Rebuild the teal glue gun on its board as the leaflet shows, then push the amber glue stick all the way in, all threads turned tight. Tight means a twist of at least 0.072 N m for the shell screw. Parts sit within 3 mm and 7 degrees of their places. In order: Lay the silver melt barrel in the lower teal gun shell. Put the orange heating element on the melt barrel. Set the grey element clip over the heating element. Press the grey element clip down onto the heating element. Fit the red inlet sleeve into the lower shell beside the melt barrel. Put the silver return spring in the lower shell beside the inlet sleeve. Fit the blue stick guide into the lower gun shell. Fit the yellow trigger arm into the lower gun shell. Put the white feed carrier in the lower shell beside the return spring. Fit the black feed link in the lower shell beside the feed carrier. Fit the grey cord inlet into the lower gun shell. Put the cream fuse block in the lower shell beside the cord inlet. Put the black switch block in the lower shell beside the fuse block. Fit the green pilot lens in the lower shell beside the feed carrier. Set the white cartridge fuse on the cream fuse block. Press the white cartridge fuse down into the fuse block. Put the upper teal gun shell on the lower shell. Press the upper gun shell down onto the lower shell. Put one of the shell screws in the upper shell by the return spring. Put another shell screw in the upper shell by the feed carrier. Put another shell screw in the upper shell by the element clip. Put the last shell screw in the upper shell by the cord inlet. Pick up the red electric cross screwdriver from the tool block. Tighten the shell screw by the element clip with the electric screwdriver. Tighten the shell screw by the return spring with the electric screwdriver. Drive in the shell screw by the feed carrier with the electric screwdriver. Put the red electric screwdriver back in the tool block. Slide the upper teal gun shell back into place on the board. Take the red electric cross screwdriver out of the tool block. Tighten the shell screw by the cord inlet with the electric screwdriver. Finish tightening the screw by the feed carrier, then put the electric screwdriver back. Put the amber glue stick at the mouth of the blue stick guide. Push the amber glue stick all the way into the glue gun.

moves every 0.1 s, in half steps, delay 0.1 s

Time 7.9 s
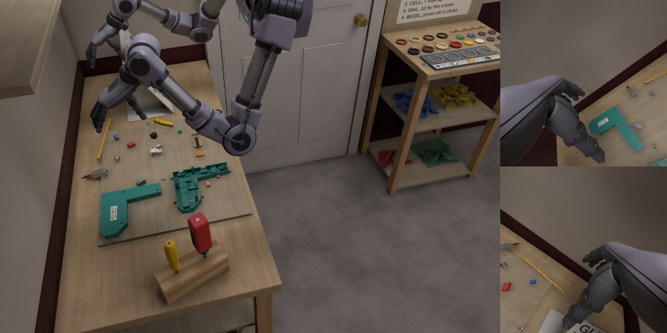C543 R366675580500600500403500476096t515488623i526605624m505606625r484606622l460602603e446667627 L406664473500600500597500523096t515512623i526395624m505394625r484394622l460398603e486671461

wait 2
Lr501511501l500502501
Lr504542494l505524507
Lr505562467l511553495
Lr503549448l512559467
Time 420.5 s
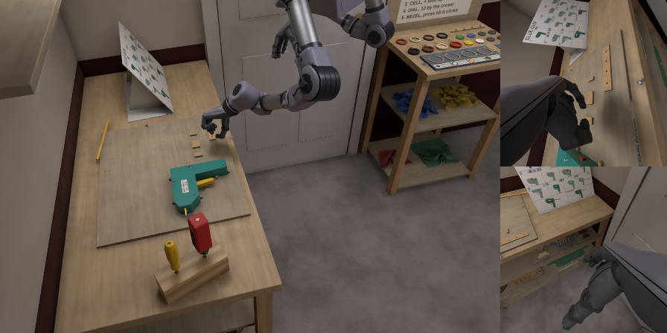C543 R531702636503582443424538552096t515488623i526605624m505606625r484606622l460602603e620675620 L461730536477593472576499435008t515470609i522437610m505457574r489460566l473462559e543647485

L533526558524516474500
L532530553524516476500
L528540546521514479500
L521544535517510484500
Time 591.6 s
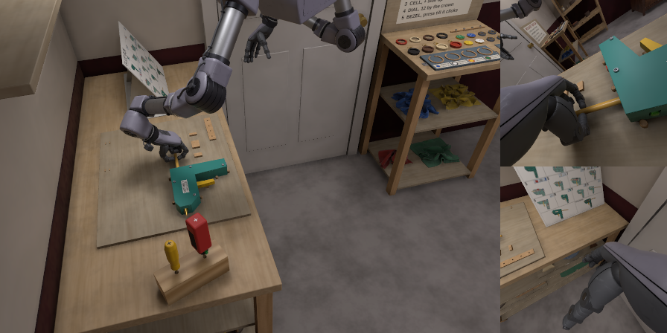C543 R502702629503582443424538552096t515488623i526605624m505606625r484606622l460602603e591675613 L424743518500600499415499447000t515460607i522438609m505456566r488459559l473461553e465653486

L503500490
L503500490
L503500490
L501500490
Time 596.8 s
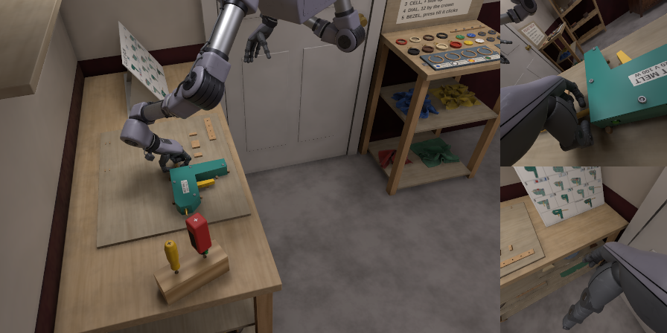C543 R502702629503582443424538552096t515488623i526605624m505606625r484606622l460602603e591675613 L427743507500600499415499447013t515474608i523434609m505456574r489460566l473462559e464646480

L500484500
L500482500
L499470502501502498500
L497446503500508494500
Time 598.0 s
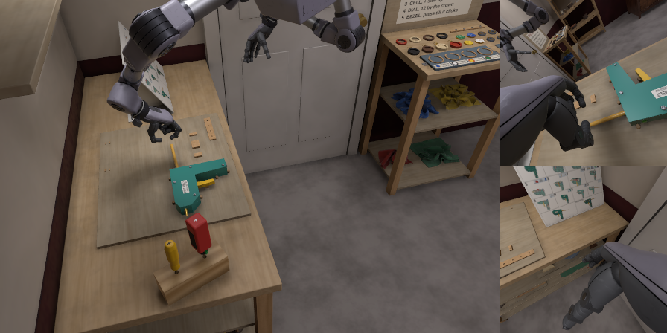C543 R501702629503582443424538552096t515488623i526605624m505606625r484606622l460602603e591675613 L422717516498600498414498449013t515474608i523434609m505456574r489460566l473462559e440605477

L508498500
L500498500501500498500
hold
hold
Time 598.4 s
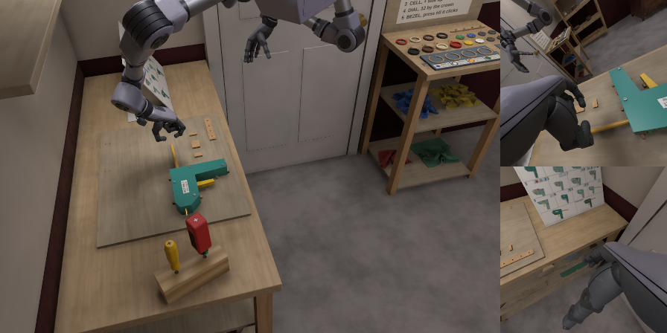C543 R502702629503582443424538552096t515488623i526605624m505606625r484606622l460602603e591675613 L425717516500600499415499448013t515474608i523434609m505456574r489460566l473462559e436601480

hold
L497510510500502500500
L495524524502504501500t501497499i500503499m500500499r500500499l500500499
L497534532502504501500t500499500i500501500m500500501r500500501l500500501
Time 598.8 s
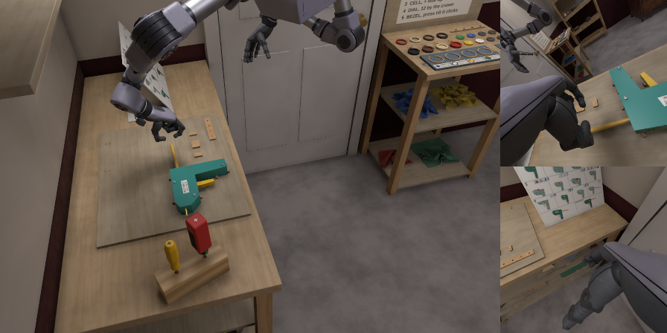C543 R501702629503582443423538552096t515488623i526605624m505606625r484606622l460602603e591675613 L424718518501600499414500448013t515473608i523434609m505456574r489460566l473462559e441607476

L490540533499506502500t500498500i500501500m500500499r500499500l500499500
L491548529499506502500t500498499i500502499m500500497r500500497l500500498
L495554524500506500500t500501500i500500501m500500501r500501500l500501500
L496556520500508500500t500501501i500499501m500500502r500500501l500501501
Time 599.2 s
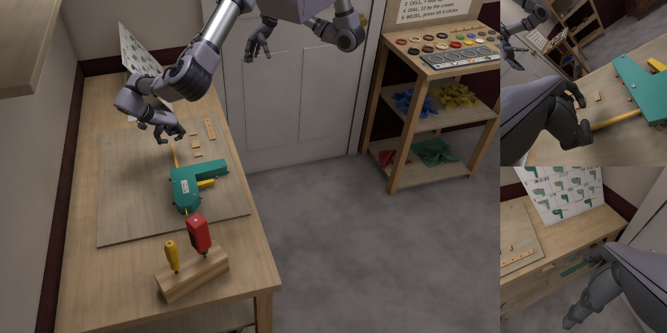C543 R502702629503582443424538552096t515488623i526605624m505606625r484606622l460602603e591675613 L423727524500600500412500452009t516471608i522436609m505456572r489460564l473462558e457636477

L497556512499508502500t500501501m500500502r500500502
L498554506499506502500
L501532502500504500500
hold
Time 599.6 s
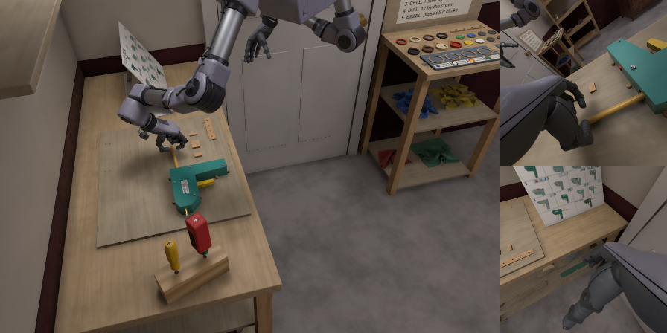C543 R502702629503582443424538552096t515488623i526605624m505606625r484606622l460602603e591675613 L422739526500600500410500456011t516472609i523435610m505456574r489460566l473463560e463654488

hold
hold
L498510499
L498522499
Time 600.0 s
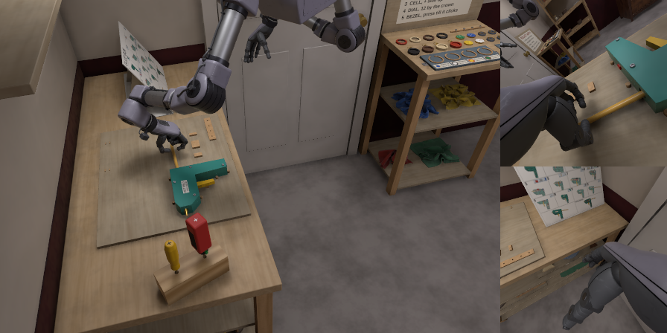C543 R502702629503582443424538552096t515488623i526605624m505606625r484606622l460602603e591675613 L422739526500600500410500457011t516472609i523435610m505456574r489460566l473463560e464656489

L499526502
L502524501
L500518500
L500512500
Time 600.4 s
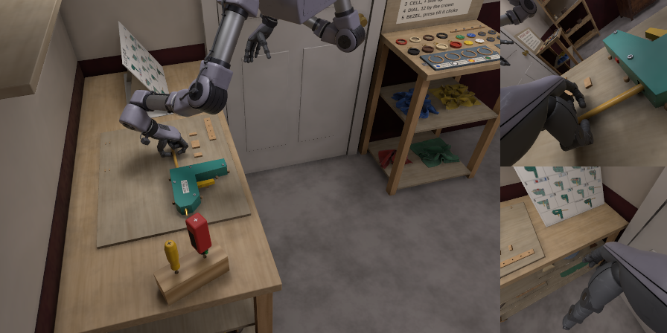C543 R502702629503582443424538552096t515488623i526605624m505606625r484606622l460602603e591675613 L422744526500600500410500457011t516472609i523435610m505456574r489460566l473463560e465660493

L500506500
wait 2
Lt500498500i500502500
Lt500495500i500505500
Lt500495500i500505500
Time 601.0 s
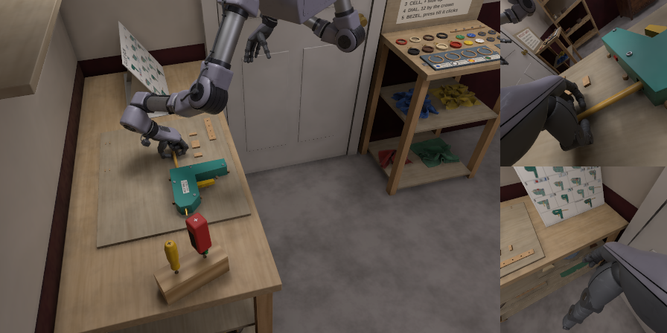C543 R502702629503582443424538552096t515488623i526605624m505606625r484606622l460602603e591675613 L422745526500600500410500457011t516472609i522435610m505456574r489460566l473463560e465661495

Li500505500
Li500505500
Lt500498500i500505500
Lt500497500i500505500
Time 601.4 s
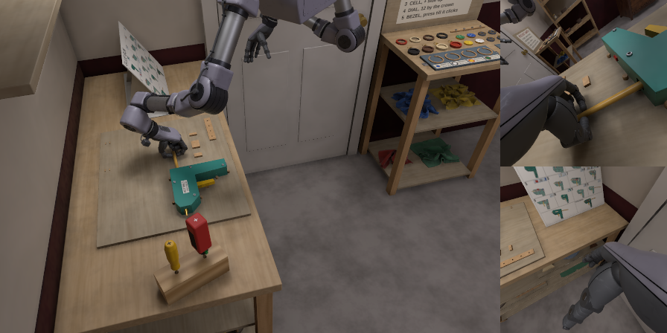C543 R502702629503582443424538552096t515488623i526605624m505606625r484606622l460602603e591675613 L422745526500600500410500457002t516467609i522442610m505456574r489460566l473463560e465661495

Lt500501499i500501499
Lt500498498i500503498m500500499r500500499l500499499
Lt501495497i500505496m500500497r500500497l500500498
Ll500500497
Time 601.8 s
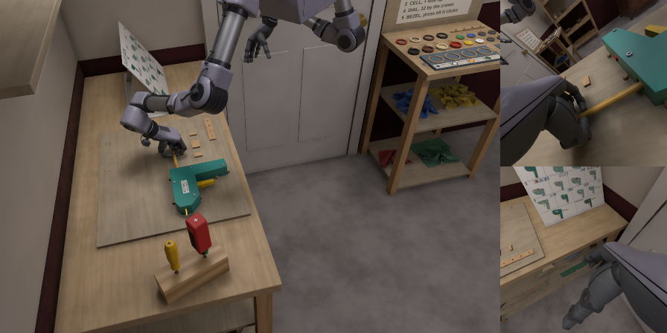C543 R502702629503582443424538552096t515488623i526605624m505606625r484606622l460602603e591675613 L422745526500600500410500457001t516467608i522444610m505456574r489460566l473463559e465661495

Lt501494498i500505498m500500497r500500497
Lm500500497r500500497l500500498
Lm500500497r500500497l500500498
Lm500500497r500500497l500500498
